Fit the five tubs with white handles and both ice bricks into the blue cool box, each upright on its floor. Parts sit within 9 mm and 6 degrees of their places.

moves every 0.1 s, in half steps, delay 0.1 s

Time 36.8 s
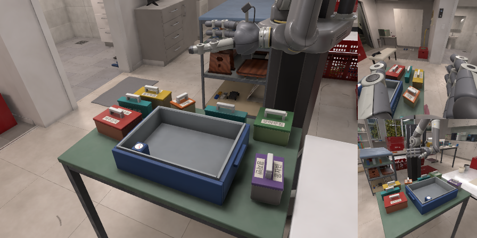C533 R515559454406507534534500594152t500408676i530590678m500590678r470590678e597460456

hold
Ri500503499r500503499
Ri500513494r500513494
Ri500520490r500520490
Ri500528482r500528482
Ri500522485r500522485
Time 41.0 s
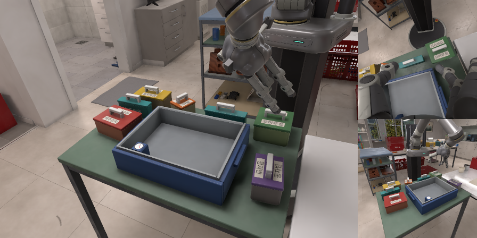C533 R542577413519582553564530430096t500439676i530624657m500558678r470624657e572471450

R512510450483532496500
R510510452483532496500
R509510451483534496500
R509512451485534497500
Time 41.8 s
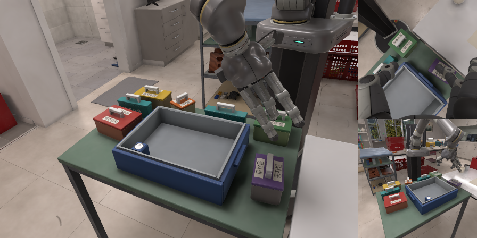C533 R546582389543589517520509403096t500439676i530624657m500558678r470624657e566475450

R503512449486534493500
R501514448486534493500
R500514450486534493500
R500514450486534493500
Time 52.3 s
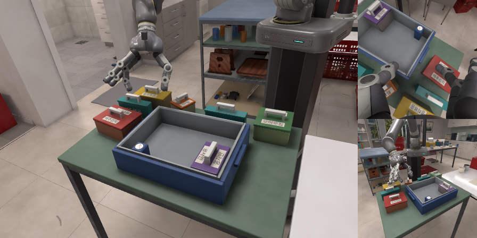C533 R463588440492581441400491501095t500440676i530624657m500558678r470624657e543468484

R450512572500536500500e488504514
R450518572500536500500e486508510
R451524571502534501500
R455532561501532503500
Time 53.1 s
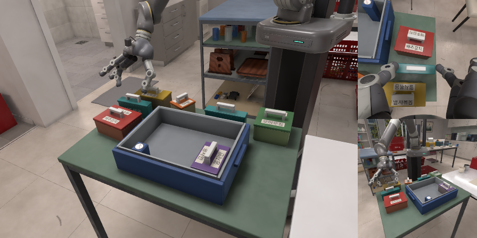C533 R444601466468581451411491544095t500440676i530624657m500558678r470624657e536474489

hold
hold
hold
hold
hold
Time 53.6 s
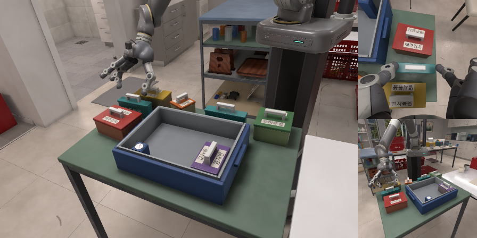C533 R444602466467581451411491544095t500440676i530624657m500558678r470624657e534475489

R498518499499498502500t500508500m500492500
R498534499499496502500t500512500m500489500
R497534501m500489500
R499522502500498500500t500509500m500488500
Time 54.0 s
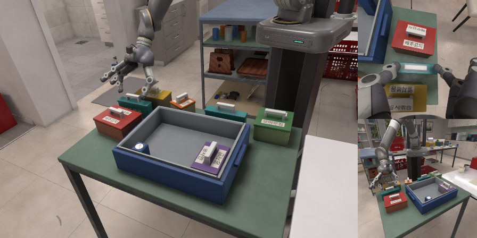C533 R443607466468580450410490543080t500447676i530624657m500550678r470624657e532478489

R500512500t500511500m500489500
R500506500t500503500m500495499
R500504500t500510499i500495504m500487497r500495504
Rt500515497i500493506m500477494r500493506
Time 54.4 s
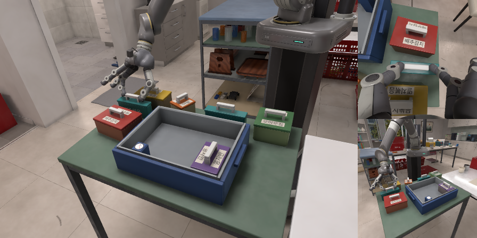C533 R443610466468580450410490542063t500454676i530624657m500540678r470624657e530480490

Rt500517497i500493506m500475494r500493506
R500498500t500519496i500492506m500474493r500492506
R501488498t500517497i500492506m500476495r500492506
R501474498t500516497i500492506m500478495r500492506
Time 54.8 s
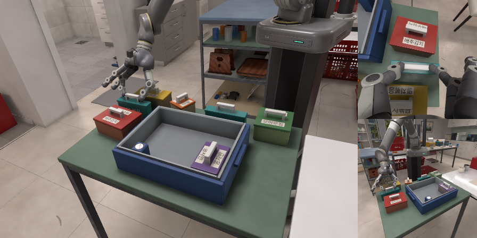C533 R443610466468581450410490542058t500457676i530615665m500538677r470615665e530480490

R503452495t500514498i500492505m500480496r500492505
R507432490t500513498i500492505m500481496r500492505
R512420479t500512498i500493504m500483496r500493504
R517416463i500492504r500492504
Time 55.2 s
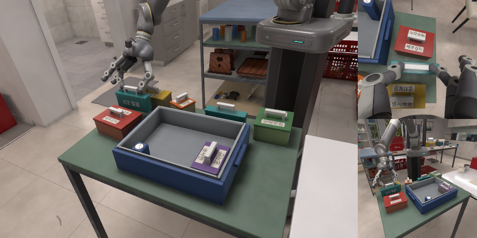C533 R444598465468580450410490542059t500457676i530606671m500539678r470606671e535474489

R521420449t500511498m500484497
R529430438i500494503r500494503
R533442428i500495502m500485497r500494502
R535450422
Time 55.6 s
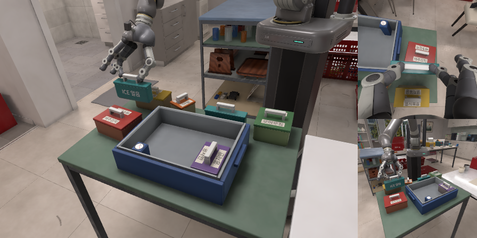C533 R450582452468580450410490542059t500457676i530598675m500539678r470598675e547464486

R537458419
R539464416500502500500i500499501
R539468416e543486471
R539470416498500499500t500510499e540490472
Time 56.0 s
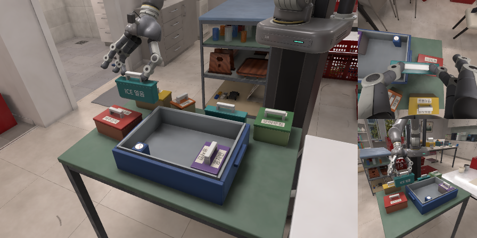C533 R458573434467580451410490543059t500457676i530595676m500539678r470594676e558459481

R540476414
R540480414
R540486414
R540492411
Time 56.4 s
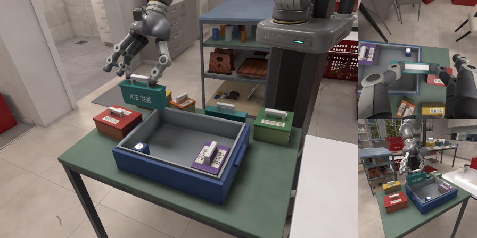C533 R467569415468580450410491543059t500457676i530595677m500539678r470594676e566457475

R540500411
R541504412
R541508412499502502500
R539516416
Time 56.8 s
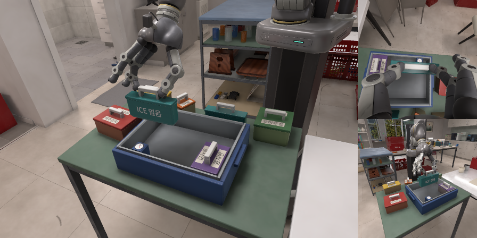C533 R476569395468580450410491544059t500457676i530595677m500539678r470594676e572459468

R533528428
R525536447
R514534471
R506524487
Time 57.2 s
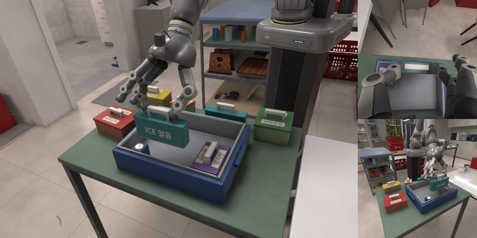C533 R483576380467580451411490544059t500456676i530595677m500539678r470594676e574464459

R501512498
hold
R501498503
hold
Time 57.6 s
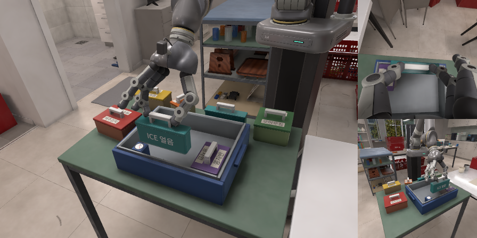C533 R483579379467580450411490544059t500457676i530595677m500539678r470594676e573465457

hold
R500504500
R502512501
R502524501498498499500
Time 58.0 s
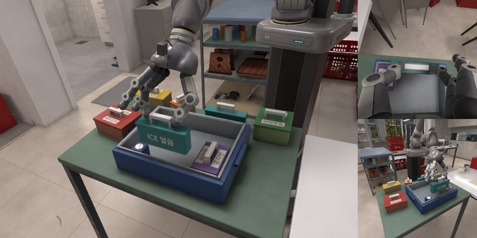C533 R483580379467580450411490544059t500457676i530595677m500539678r470594676e572465457

R502532501e481512497
R502540501
R503546499
R502548501
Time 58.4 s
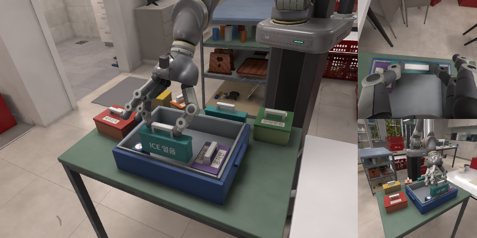C533 R484588379468580449410491543059t500457676i530595677m500539678r470594676e568468457

R501550503
R499548502
R500544500
R500532500
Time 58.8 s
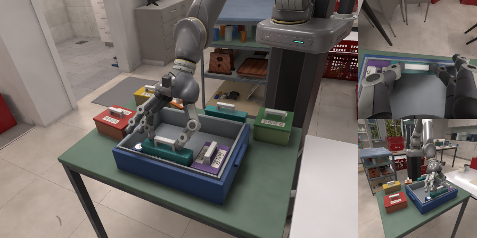C533 R483600379468580450410491543059t500457676i530595677m500539678r470594676e561473456

R502522501
R500512500
R500508500
hold
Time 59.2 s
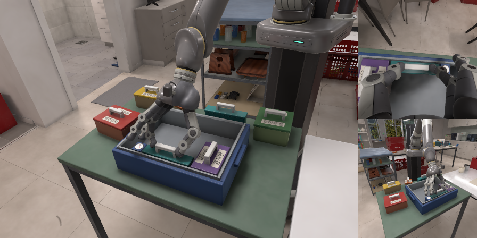C533 R483605379468580449410491543059t500457676i530595677m500539678r470594676e557476455

hold
R500500500t500507499m500490498
R500498500t500502500m500496500
R499490502t500499500m500501500
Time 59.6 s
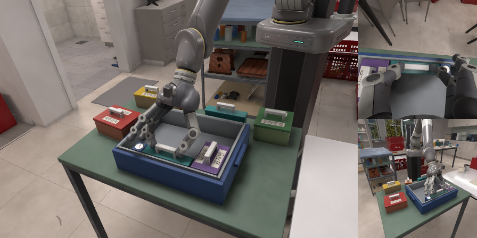C533 R483605379468580449410491543059t500456676i530595677m500539678r470594676e557476455

R497478505t500498500m500502500
R491460513t500497500m500503500
R481448526500502500500t500496500m500505500
R463452545t500489500i500515492m500513500r500513493
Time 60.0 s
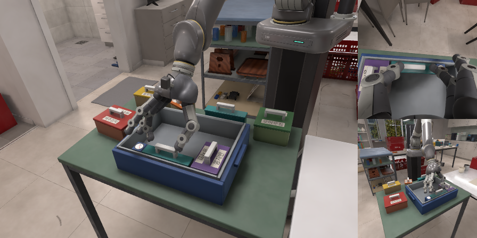C533 R482598381467580449410491544064t500454676i530595677m500541678r470594676e559473457

R449460562501504498500t500486500i500517491m500516500r500522488
R439474574i500517490
R436484578500504500500i500513491m500508500r500513491
R436494578502504501500i500510492r500511492
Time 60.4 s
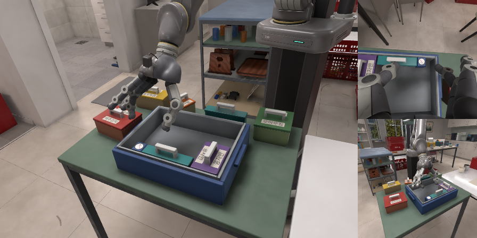C533 R470591395466580451412491546092t500441676i530612667m500556678r470614665e559469463

R438498576503504499500i500510492r500509493
R435500577501504498500i500507494
R434502578500506500500i500505496r500502498
R435506579502506501500i500502498r500503497
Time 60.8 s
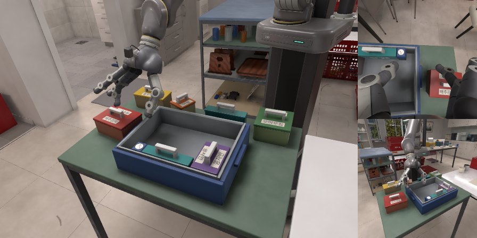C533 R455590413465581453413491549096t500440676i530623658m500558678r470622659e552470469

R438506576
R436512575501504498500
R436516575501506498500
R446528567e461530515
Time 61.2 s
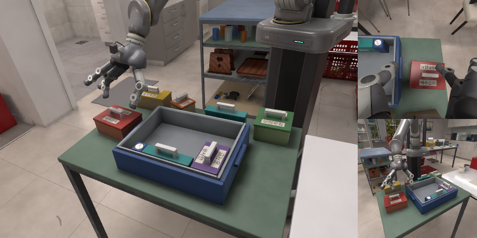C533 R441593430464582455415491552096t500439676i530625657m500558678r470622659e543474474

R457536553502504501500
R473538533
R486534517
R497520505
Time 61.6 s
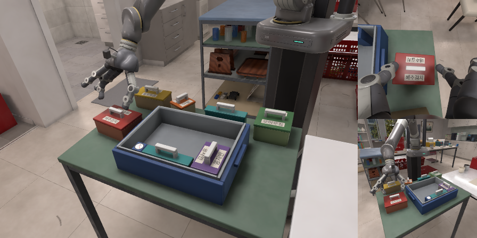C533 R433600440463582456416491553096t500439676i530625657m500559678r470622659e535481477

R498506499
R501500498
hold
R500502500t500504500m500496500r500502498
R500516500t500511500m500489500
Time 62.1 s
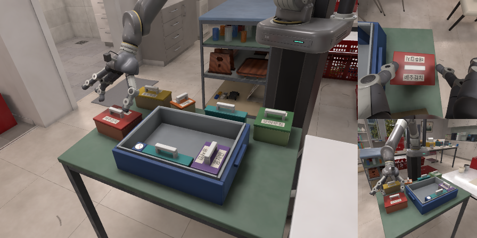C533 R432602441463582456416490554096t500439676i530625657m500559678r470622659e534482477

R502532501497500501500m500489500
R502532501t500509500m500488500r500503497
R500522500t500508500m500488500
R501512498t500511500m500495500
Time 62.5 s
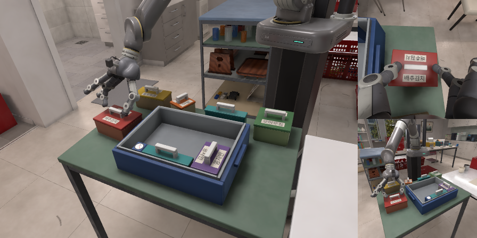C533 R432608441463581455416491554075t500449676i530625657m500548678r470621660e531485478

R501508498t500505500m500495500
Rt500500499m500499499
R499502502t500504499i500498502m500491499r500503497
Rt500511498i500493506m500482496r500499500
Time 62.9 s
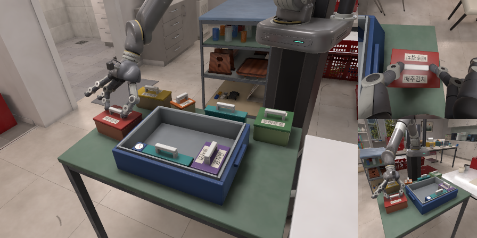C533 R433609440462581455416491554063t500454676i530625657m500541678r470621661e530486478

R500498500t500518496m500474493r500496503
R500486500t500518496i500493506m500475493r500494505
R502472501i500492506m500476494r500495504
R504446498t500516498i500492506m500478495r500496503
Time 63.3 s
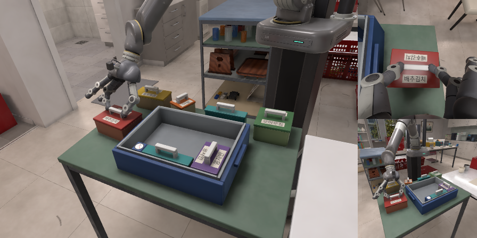C533 R433609440463581455416491554058t500456676i530618663m500537678r470613666e531485478

R509424497t500514498i500492506m500480495
R521402494t500513498i500492505m500482496r500497502
R534396489500498500500t500512498m500483496
R551402481t500511498i500497502m500484496
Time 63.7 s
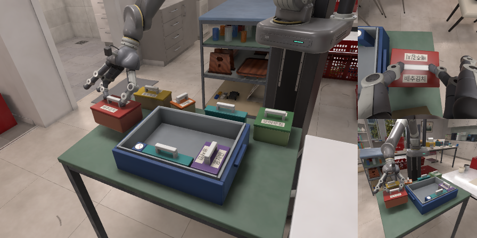C533 R435595440462581455416491554058t500456676i530609669m500538678r470610669e538477478

R565416474500498500500i500496502m500485497r500499500
R579430468500496500500t500510499i500496502r500499501
R588442465501496498500i500498501m500486497r500497501
R592456463501496498500t500509499i500497501r500496502
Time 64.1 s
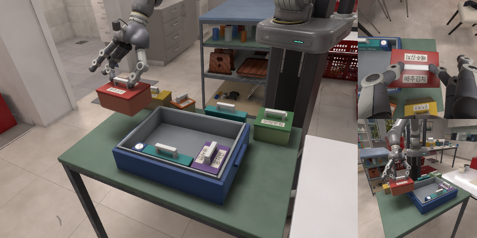C533 R448576434462581455415490552059t500456676i530603673m500538678r470607670e554463479

R596466460500496500500i500497502r500497502
R599476460500494500500r500495503
R600482458i500497501m500487497
R600490458501496498500i500499500r500499501
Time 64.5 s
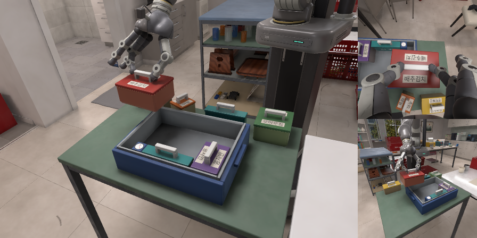C533 R469569425464581454414490550059t500455676i530600674m500538678r470604673e569453482

R600494458499496497500r500499500
R599498460498494499500i500498501r500501499
R600502461500494500500i500497501r500503498
R600508461r500499500
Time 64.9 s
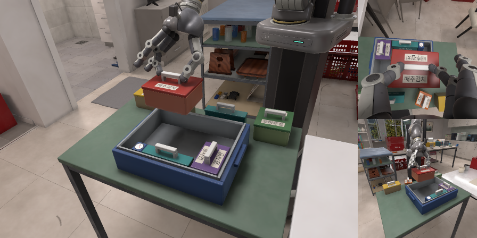C533 R492568416465581452412490547059t500455676i530598675m500538678r470601674e581448486

R595514462501496498500
R577522467
R557532475498496499500i500499500r500497501e497504491
R538534487r500496501e488506489
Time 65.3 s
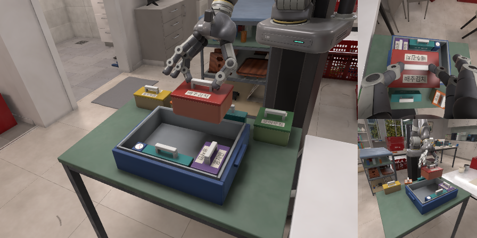C533 R512572407467581452411490545059t500455676i530595676m500538678r470600674e587446487

R519528496e488508485
R509518501500500500500r500497501e496508485
R502506501e498504492
R502500501e498502499
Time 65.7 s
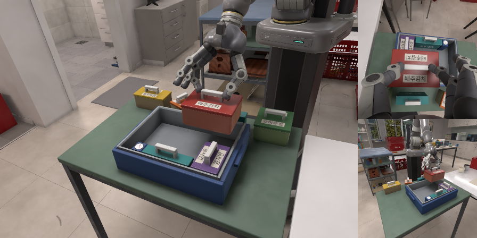C533 R517579405467581452411490544059t500456676i530594676m500538678r470595676e585447484

Re499500502
hold
hold
R502504501501500498500
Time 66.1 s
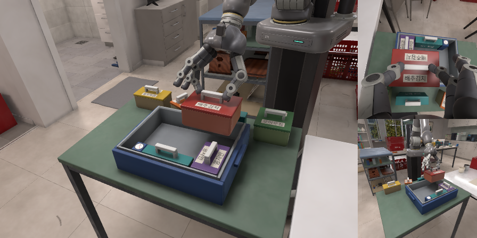C533 R517579405467581452411490544059t500456676i530594676m500538678r470595676e585447484

R502510501
R503518499499502497500
R503526499499502497500
R502536501
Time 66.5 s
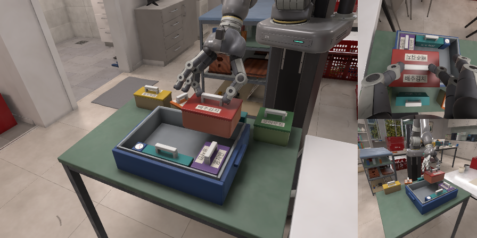C533 R517582405468582452411492544059t500456676i530594676m500538678r470595676e584449481

R502542501
R502546501
R501548503
R499546502
